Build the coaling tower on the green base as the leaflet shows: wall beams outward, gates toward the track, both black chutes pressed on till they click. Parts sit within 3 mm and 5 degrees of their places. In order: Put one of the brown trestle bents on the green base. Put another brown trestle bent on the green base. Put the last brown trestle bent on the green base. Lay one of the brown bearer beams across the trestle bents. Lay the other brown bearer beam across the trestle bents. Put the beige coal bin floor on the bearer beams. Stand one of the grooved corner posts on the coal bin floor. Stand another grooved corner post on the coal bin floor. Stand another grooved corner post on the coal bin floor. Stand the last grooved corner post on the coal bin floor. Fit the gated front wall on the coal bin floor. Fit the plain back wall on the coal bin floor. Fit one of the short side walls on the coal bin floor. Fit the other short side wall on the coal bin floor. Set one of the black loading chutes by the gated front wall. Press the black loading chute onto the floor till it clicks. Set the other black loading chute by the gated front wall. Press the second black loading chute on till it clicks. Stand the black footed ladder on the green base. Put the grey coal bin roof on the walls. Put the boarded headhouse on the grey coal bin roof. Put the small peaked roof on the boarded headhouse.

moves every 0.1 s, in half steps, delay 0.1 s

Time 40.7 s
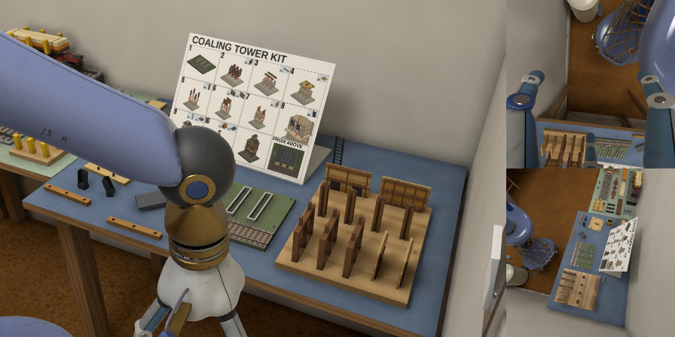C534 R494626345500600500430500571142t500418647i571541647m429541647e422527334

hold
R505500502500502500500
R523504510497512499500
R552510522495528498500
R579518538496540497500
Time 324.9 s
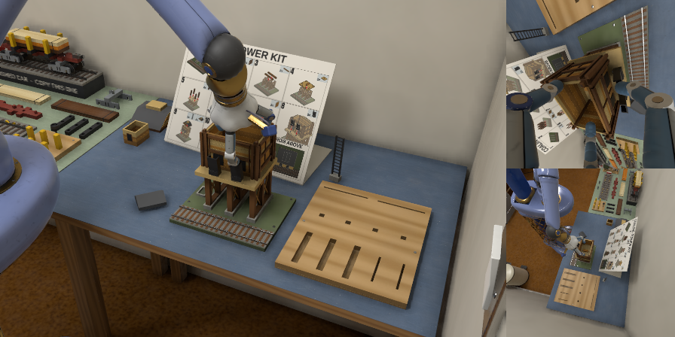C534 R501635477510589545406523475087t500446646i542524646m455526647e434526461

Rt500503500i507504501
Rt500504501
Ri508504502
hold
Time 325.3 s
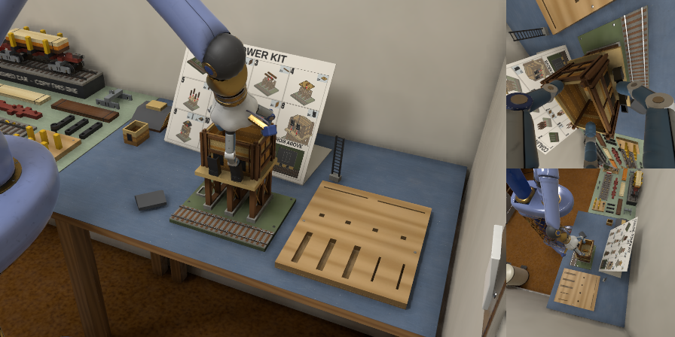C534 R501635477510589545406523475088t500447647i544526646m455526647e434526462

Rt500504500
hold
hold
hold
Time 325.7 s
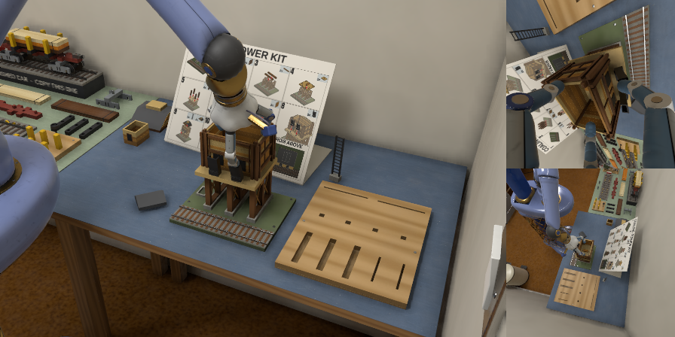C534 R501635477510588545406524475089t500448646i546526648m455526647e434526461

hold
R499516503i504503499
R497520504
R497522504501498506500
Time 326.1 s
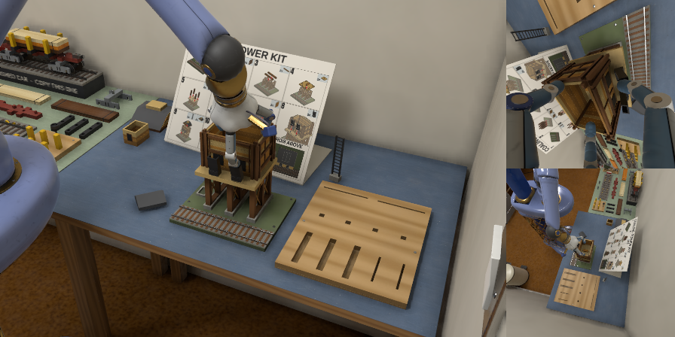C534 R501635477511588546406524476088t500447646i546526647m455526647e434526461

R498524505
R498524505t500505501
Rt500506501i506505500
Rt500507501
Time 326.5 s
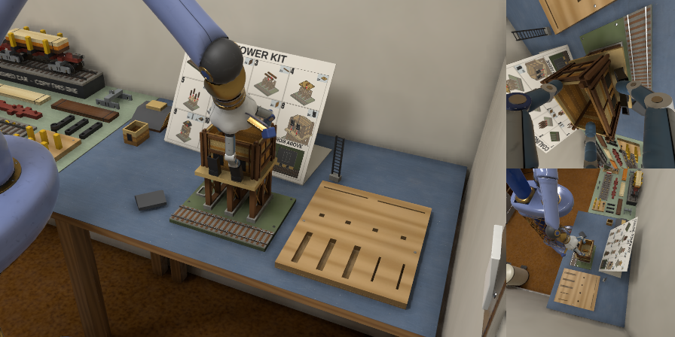C534 R501635477512588547406525476089t500445646i544525647m455526647e435526461

Rt500508501
hold
Rt500509502
Ri507506500
Rt500509501
Rt500509501
Rt500510500
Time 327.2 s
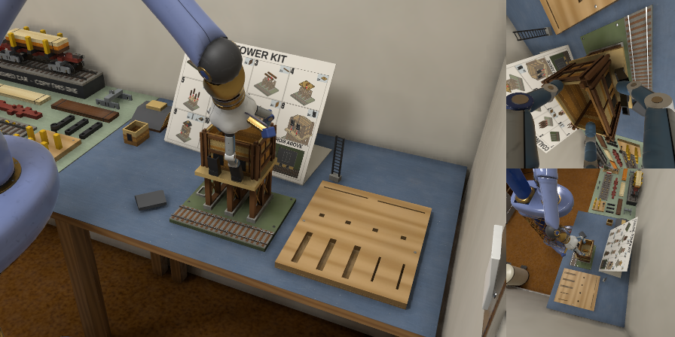C534 R501635477512587547407526476088t500446647i544526647m455526647e434526461

Ri508505499
R499516503
R498508501496500509500
R498500501495500507500
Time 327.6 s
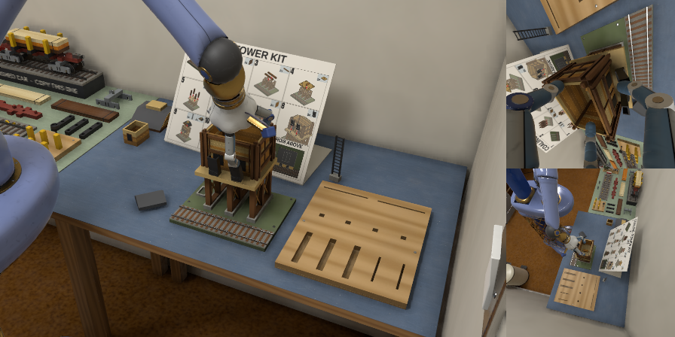C534 R501635477512587547407526475088t500448647i545526646m455526647e434526461

R499490498
R499478498i504503500
R499470498497500504500t500502500i502501500
R499472498498500501500t500495500i497498501
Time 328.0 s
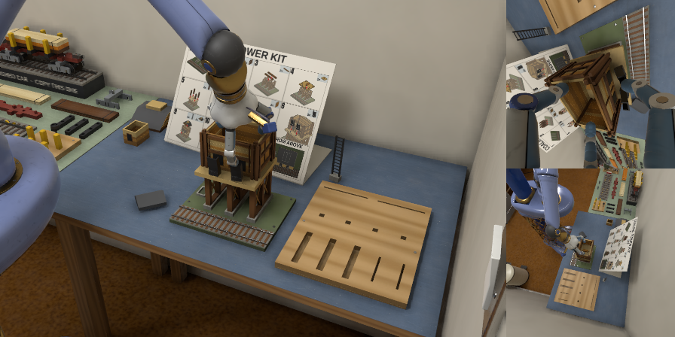C534 R501632477510589545406523475087t500455647i551530646m455526647e433525461

R500478500t500493500i495496501
Rt500493500i495496501
Ri496497500
R500500500
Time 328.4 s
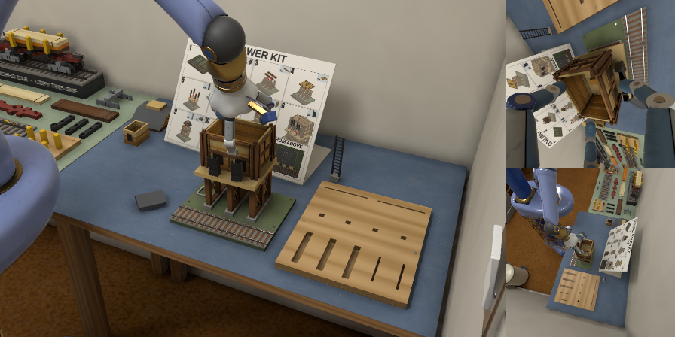C534 R501628477510589545406523475088t500450647i547527647m455526647e430523461

hold
hold
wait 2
R500480500t500505500i495497500m505497500
R497458499t500511500i490495500m510494500
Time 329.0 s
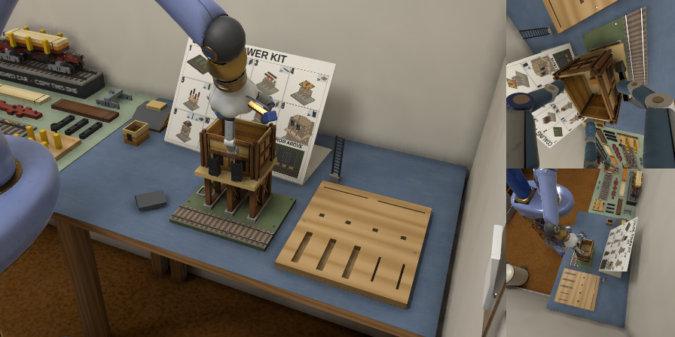C534 R501627477510589545406523475088t500448647i545526647m455526647e430523461

R479436491t500512500i490494500m510494500
R464428474t500512500i490494500m510494500
R455462436496508502500t500513500i490494500m511494500
R460512406493518504500t500513500i489494500m511494500
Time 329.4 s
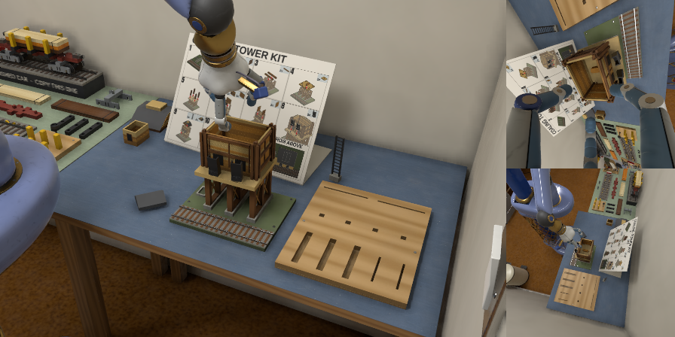C534 R495614473511589544406523476061t500462647i534520647m466519647e421516457

R492554425493520504500t500506500i490494500m510494500
R523578461493516504500t500505500i495497500m505497500
R528580492495510503500t500503499
R517566511t500507498i495497498m505497498
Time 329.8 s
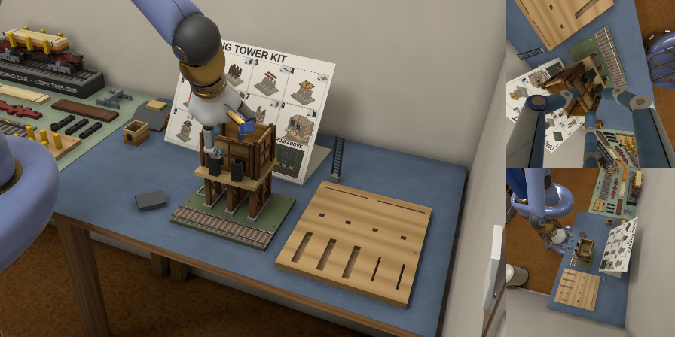C534 R495626459514591539403520488039t500472647i524514647m476514647e424517455

R507544514t500501500i498499500m501499500
R505524509499500498500
R502510504
Rt500499500
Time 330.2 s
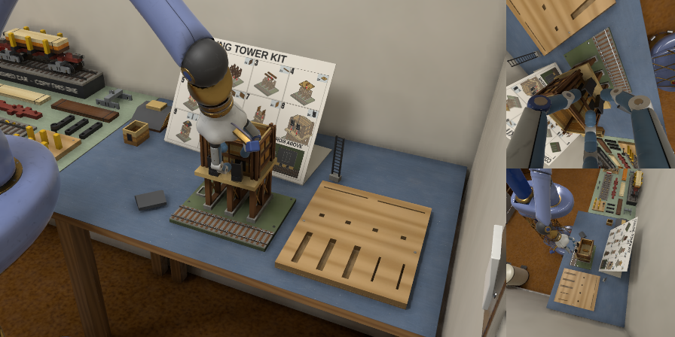C534 R497635462514591538403520488035t500474647i522513647m478513647e431522458

hold
hold
R500500500
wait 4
R503514505
R504528512
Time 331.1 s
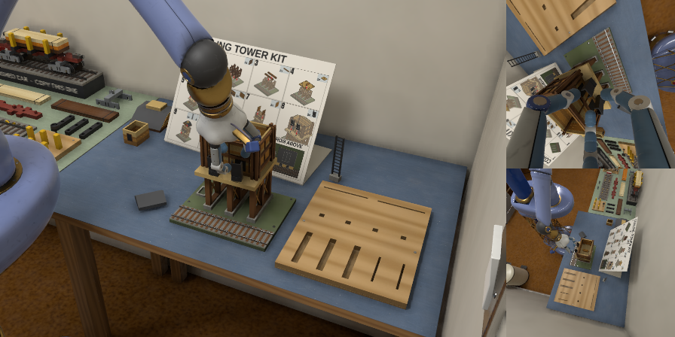C534 R497635462514591538403520488036t500474647i522513647m478513647e431522458

R506536515
R506534515
R504526512
R501516506
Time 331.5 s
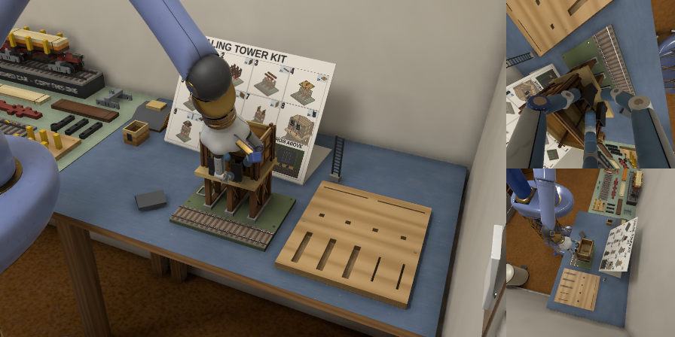C534 R498643465514591538403520488036t500474647i522513647m478513647e435526460

R501508502
hold
hold
Rt500503500i497499500m503499500
Rt500505500i495497500m505498500
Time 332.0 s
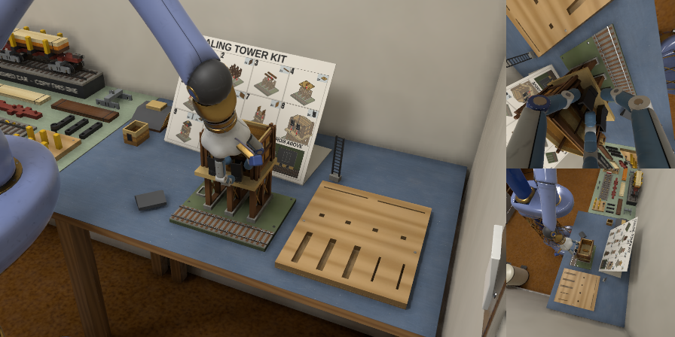C534 R498644466514591538403520488036t500474647i522513647m478513647e436527460

Rt500505500
Rt500505500i495497500m505497500
Rt500505500i495497500m505497500
Rt500501500i495497500m501499500
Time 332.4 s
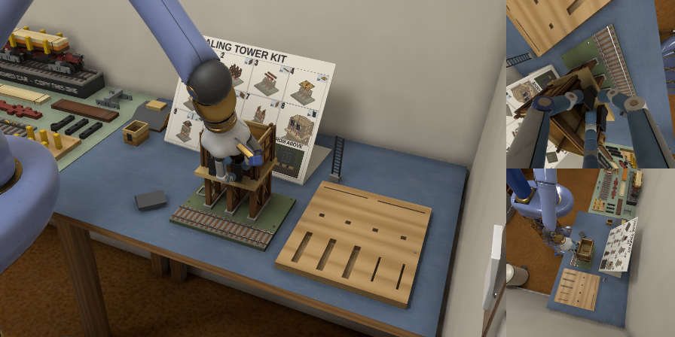C534 R498644466514591538403520488025t500479647i517510647m482511647e436527460

Rt500499500i495497500
Ri495497500
Ri495497499m500499499
Ri495497499
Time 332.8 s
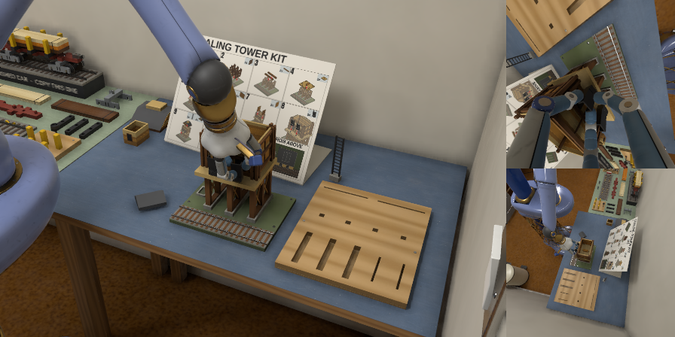C534 R498644466514591538403520488021t500479647i511507647m482511647e436527460

Ri495497500
hold
Ri496498500
Rt500504499i497499498m504498499
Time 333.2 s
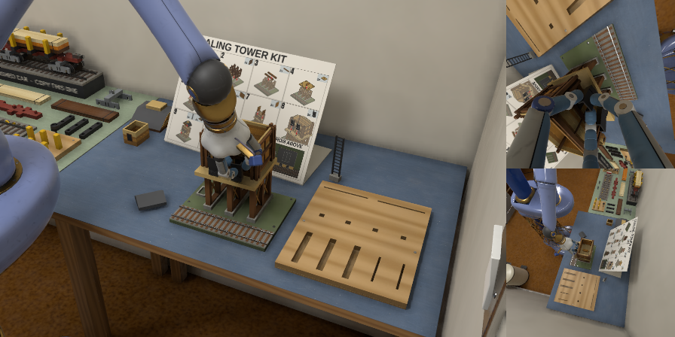C534 R498644465514591538403520488017t500478647i506504647m482511647e436527460

Rt500507497i494497495m508495496
Rt500510496i491495493m512493494
R498498501
R498490501
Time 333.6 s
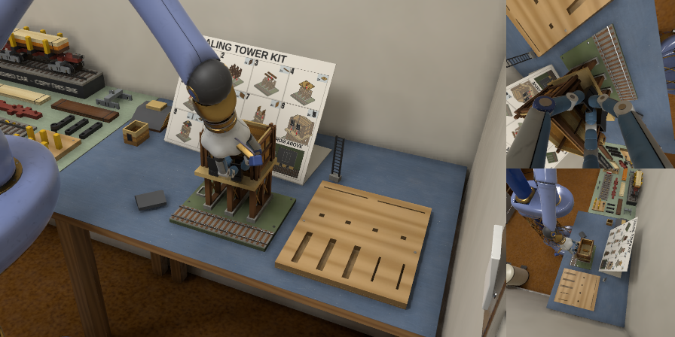C534 R498644466514591538403520488012t500481646i504503645m484510646e436527460

R500482500i493496496m510493495
R500482500
R500486500
R500492500
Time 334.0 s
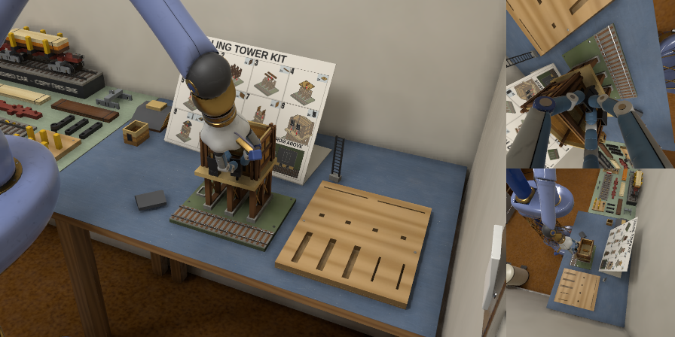C534 R498641466514591538403520488012t500481646i504503645m484510646e435526460

hold
hold
R498500496500508500500
R496500493499514498500
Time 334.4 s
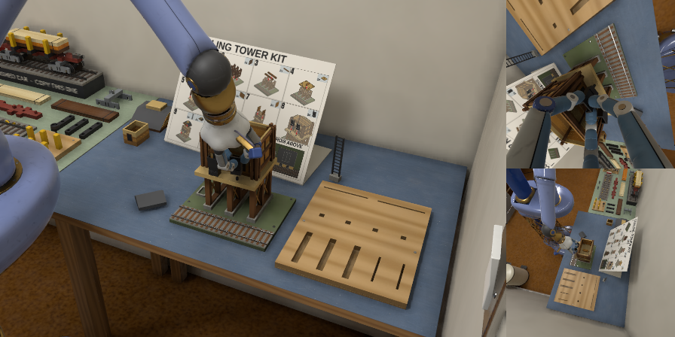C534 R498640466515591538403520489012t500481646i504503645m484510646e434525460

R494496489499518498500
R494494488499522498500
R495496491499516498500i495497497m509491495
R497500495500510500500
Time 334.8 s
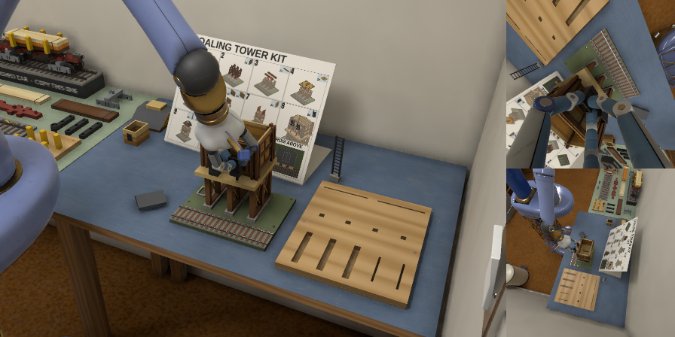C534 R497640463521591535402522503011t500481646i503502644m485511646e431523459

hold
hold
hold
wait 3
Rt500509496i496498498m508490495
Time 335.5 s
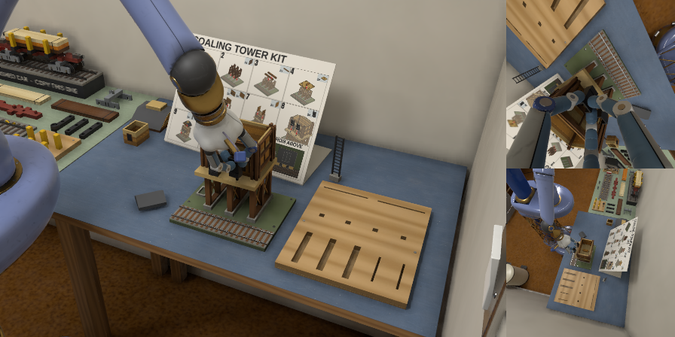C534 R497640463522591534402521505011t500481646i503502644m485510646e431522459

hold
hold
R499500503502498499500
R500502504
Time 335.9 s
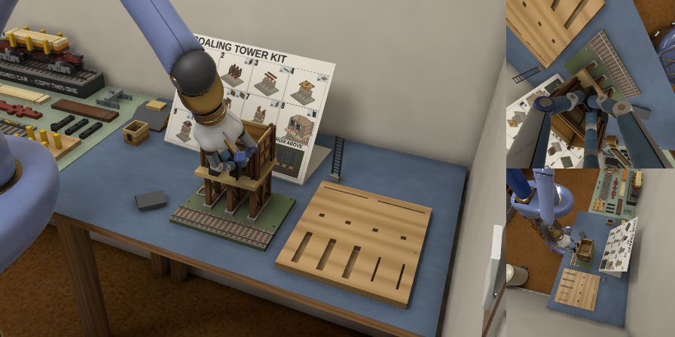C534 R497640463522591534402522505011t500481646i503502645m485510646e431522459

R502504504502496499500
R503504505502494499500
R501504506502494499500
R501504506502496499500
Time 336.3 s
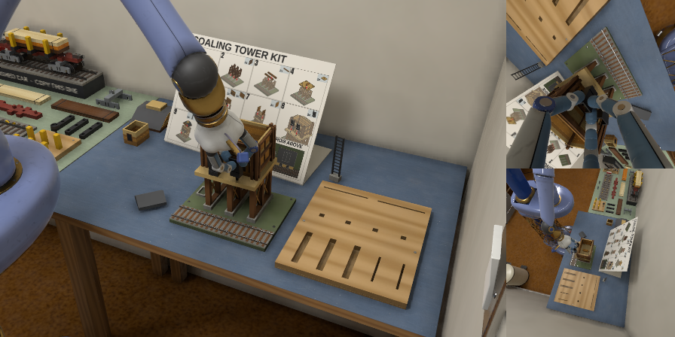C534 R497641464521591536403522502011t500481646i503502645m485510646e432523459

R501504506502496499500
R502504504502496499500
R502504504502496499500
R501504506502496499500i497499498m508489494
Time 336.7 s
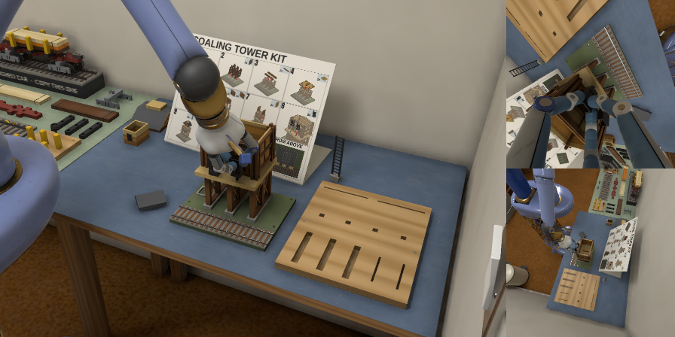C534 R498642465521590538403523499011t500481646i503502645m485510646e433524459

R500504504
R501506502
R500508500
R500508500
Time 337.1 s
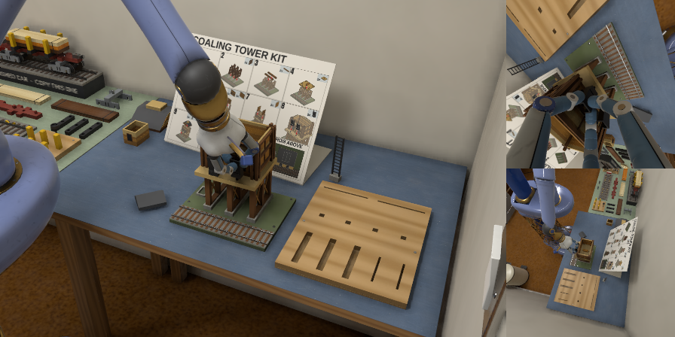C534 R498643466521590539403523498011t500481646i503502644m484510646e434525459

R500508500
R500500500
hold
R500498500
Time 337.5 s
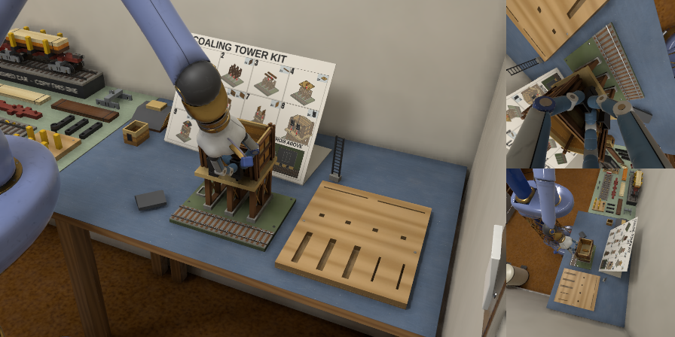C534 R498643466521590539403523498011t500481646i503502644m484510646e434525459

hold
hold
hold
Rt500508497i499500500m507490496
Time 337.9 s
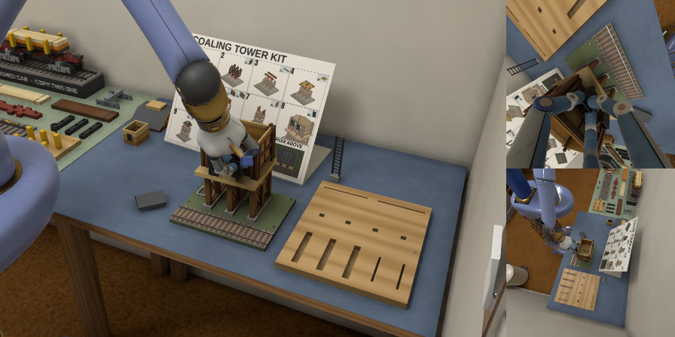C534 R498643466521590539403523498011t500481646i503502644m484510646e434525459

Rt500507497i500501500m505492497
Ri499500500m506492497
Rt500508496m507491495
Rt500509496i497498499m509490495
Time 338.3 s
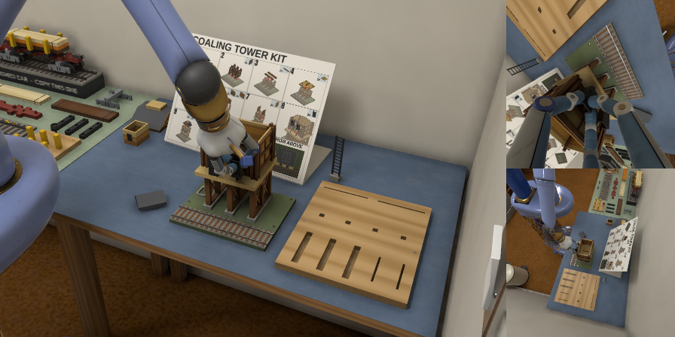C534 R498643466521590539403523498012t500481646i503502645m484510646e434525459

R500498500500498500500i497498498m510490494
R500492500497496499500t500507497i500500499m506492496
R500492500496496497500
R500494500496496497500
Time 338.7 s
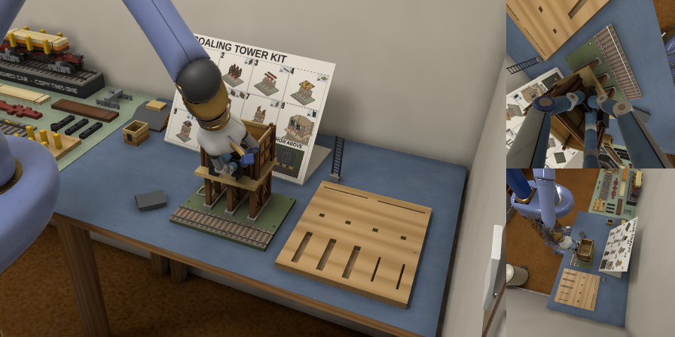C534 R498642466520590538403524496012t500481646i503502644m484510646e434525459

R500496500497496499500
hold
R500500500
hold
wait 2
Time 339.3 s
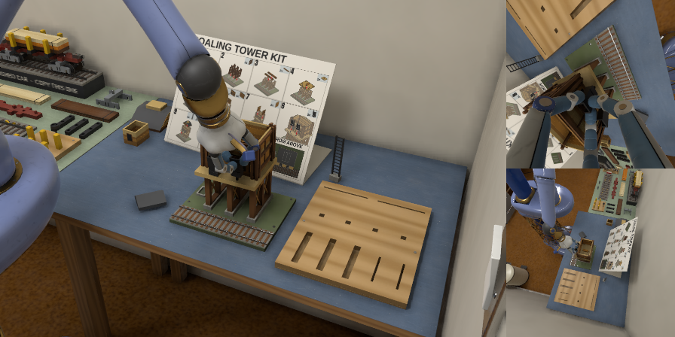C534 R498642466520591537403524494012t500481646i503503644m484510646e433524459

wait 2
R500500500503498501500
R502502499
R502504499503498501500
R500506500
R500506500i499499500m507492496
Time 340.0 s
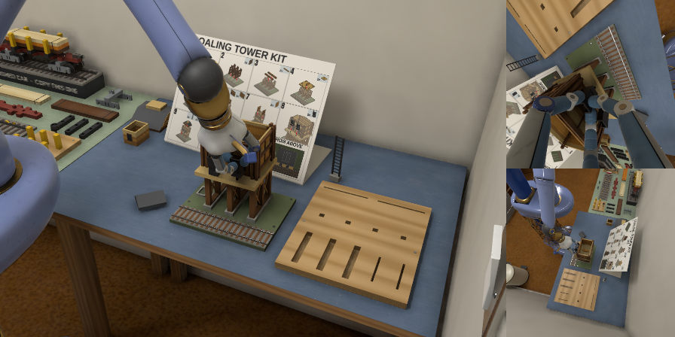C534 R498642466519590539403524493012t500481646i503503644m484510646e434525459

R500506500
R500508500
R499508498
R499508498
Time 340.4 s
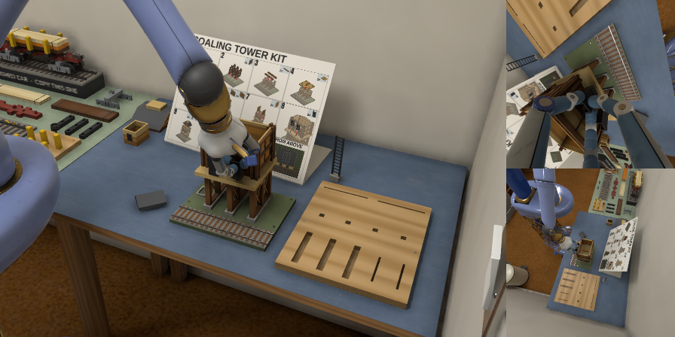C534 R498644466519590539403524493012t500481646i503502645m484510646e435526459

R500506500
hold
Ri498499499m509492495
Rt500508496m510491494
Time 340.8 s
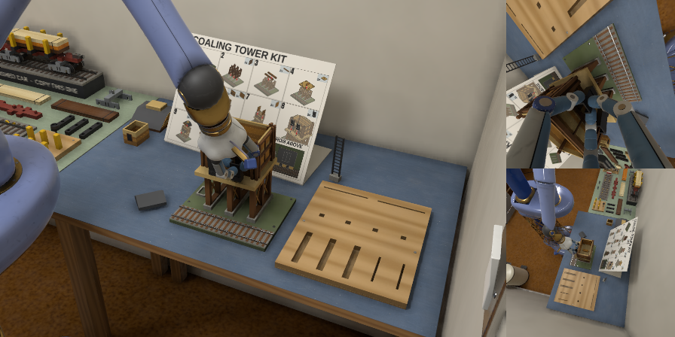C534 R498645466519590539403524493012t500481646i503502645m484510646e436526459

Rt500509496i497498498m511490494
Rt500505498i498499499m506495497
Rt500501500i499500500m500499500
Rt500499500i501501500m499500500
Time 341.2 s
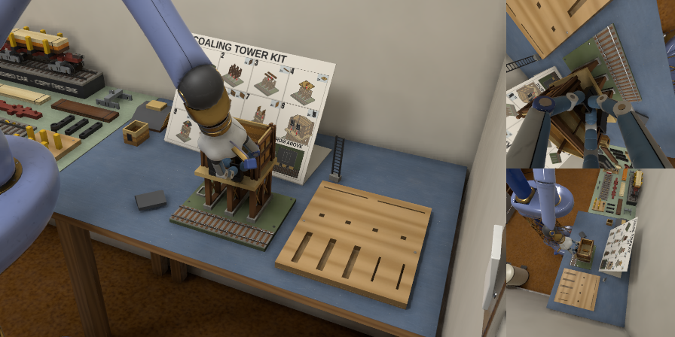C534 R498645466519590539403524493011t500481646i503502644m484510646e436526459

Rt500498500i502501500m498501500
Rt500498500i503502500m498501500
Rt500497500i503502500m498501500
Rt500495500i509505501m495502500
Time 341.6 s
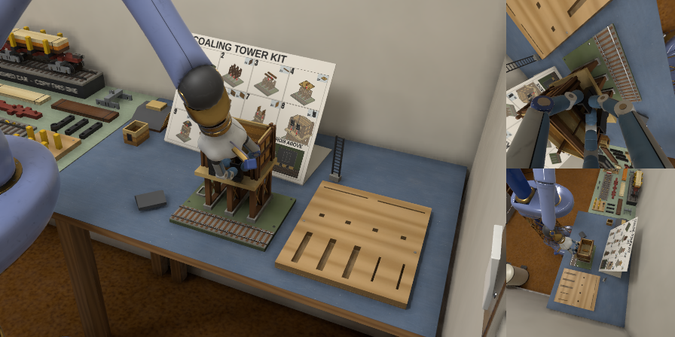C534 R498645466519590539403524493016t500479646i504503644m482511646e436526459

R500500500t500496500i514508502
Rt500499500i513507502m498500500
Rt500501500i509505501m501499500
R498494496i505502501m501499501
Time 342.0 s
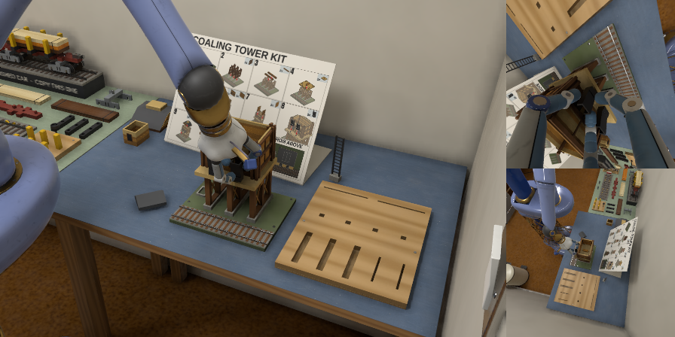C534 R498645466519590539403524493030t500474646i516510646m478513646e436526459

R495480491
R493456486t500495500i507503500m495503500
R491432482t500489500i511506500m490506500
R493412495501498502500t500484500i515509500m486508500
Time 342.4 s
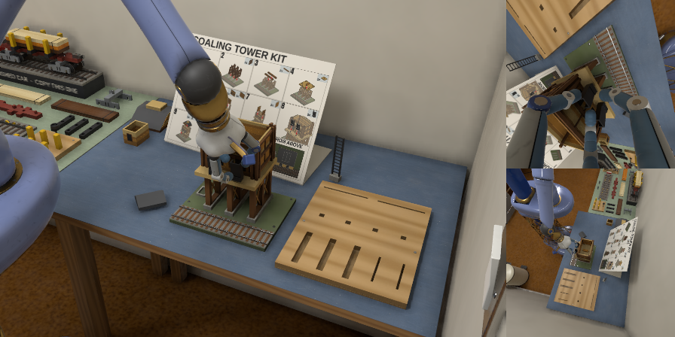C534 R497640464519590539403524493034t500475646i521512647m478512647e433523458

R502398521t500482500i516510500m484509500
R512392544501494502500t500482500i516510500m484509500
R515390551501486502500t500488500
R518414547501480502500
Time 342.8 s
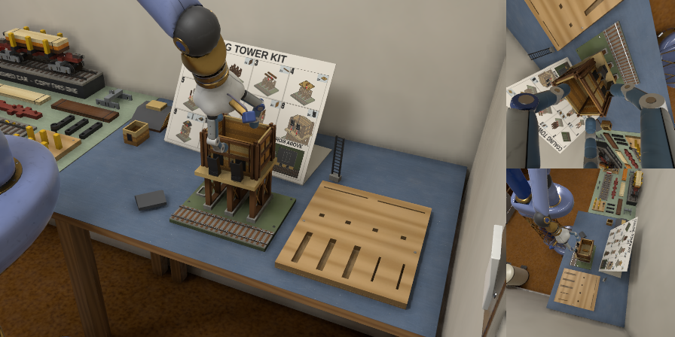C534 R497619467518590540403524491073t500454646i538522647m462522647e420515456

R515466542502478504500i503501500
R512522532504480503500
R507570519
R502588508
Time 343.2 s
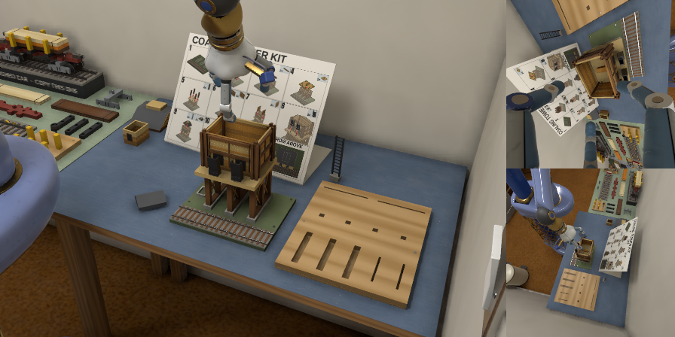C534 R500611476510590543405522477087t500448646i545526647m455526647e422517458

R499576503500500500500
R500552500
R499530498
R500516500
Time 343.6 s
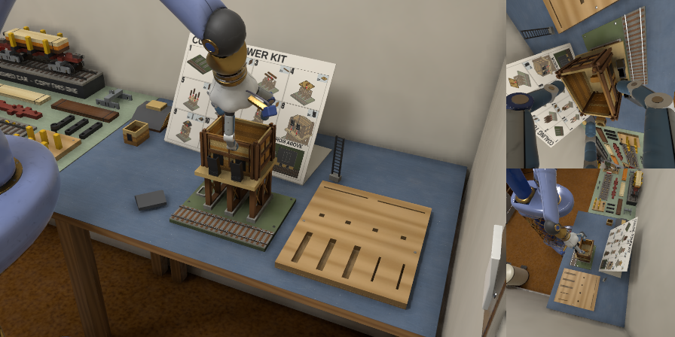C534 R501627477509590544406522476087t500448646i545526647m455526647e429522461

hold
R500500500
hold
hold
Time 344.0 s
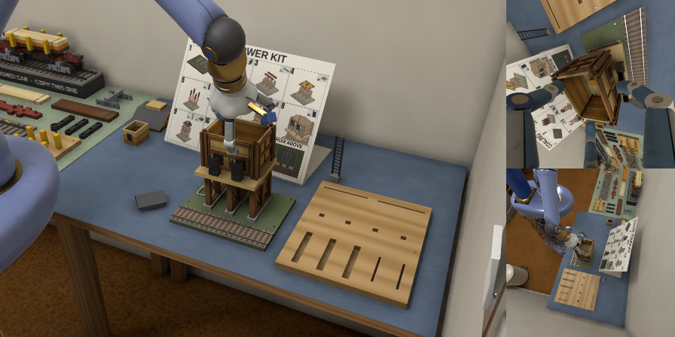C534 R501629477510589544406522476087t500448646i545526647m455526647e430523461

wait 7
R500510500
R499520498502498499500
R499520498
R499516498
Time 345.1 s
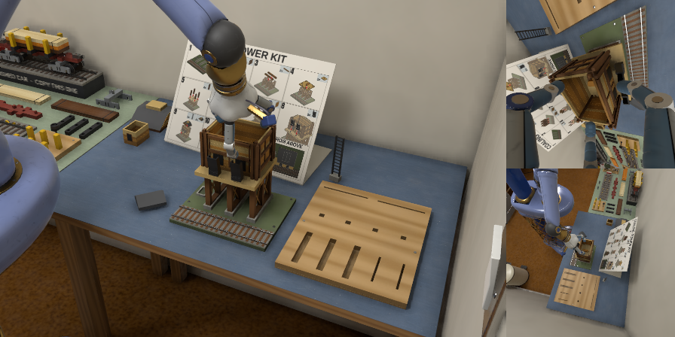C534 R501631477510589544406523475087t500448646i545526647m455526647e431524461

R500508500
R500502500
hold
R500500500
hold
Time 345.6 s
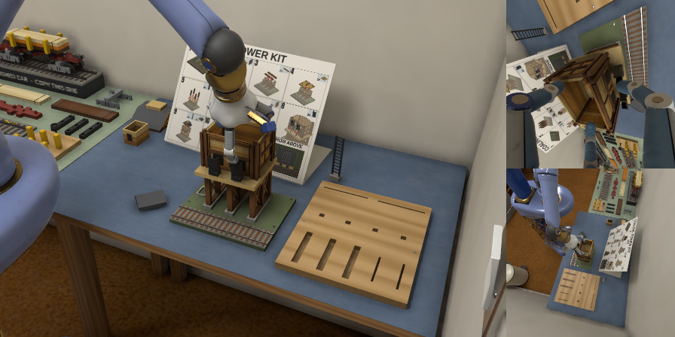C534 R500633477510589544406523475087t500448646i545526647m455526647e433525461

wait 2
R500502500
R500504500
R500506500
R500508500
R500508500501502502500
